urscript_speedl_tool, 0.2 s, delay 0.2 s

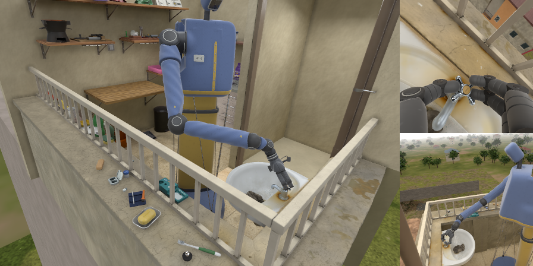R 536 829 1070, 49 77 -41, -18 -36 -91, 18, tips 0 -24 159, 15 15 160, -15 18 162. Base. Camera 1693, 2 43 90, 100 -5 0

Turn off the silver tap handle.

speedl(in_tool([0.000, 0.000, 0.000, -0.03, -0.03, 0.05]), a=5)
rq_move(249)
set_thumb([0.000, 0.000, 0.000])
set_index([0.000, -0.006, -0.006])
set_middle([0.000, 0.000, 0.000])
set_base([0.000, 0.000, 0.00])
